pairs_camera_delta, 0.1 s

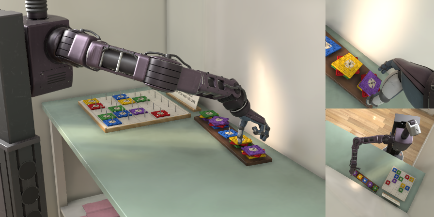R 282 96 1616, 1 94 35, 94 -13 31, 69, tips 13 -1 104, 20 80 105, 6 80 105, -8 34 55, -18 33 50. Base. Camera 717, -1 -94 -34

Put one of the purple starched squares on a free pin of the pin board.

position x=+13 y=+11 z=-9 rotation rx=-0.1 ry=+2.3 rz=+0.7 grip=+1 thumb thumb_x=+0 thumb_y=+0 thumb_z=+0 index index_x=+0 index_y=+0 index_z=+0 middle middle_x=+0 middle_y=+1 middle_z=+0 ring ring_x=+0 ring_y=+0 ring_z=+0 little little_x=+0 little_y=+0 little_z=-1 | base forward=+0 left=+0 turn_left=+0.0
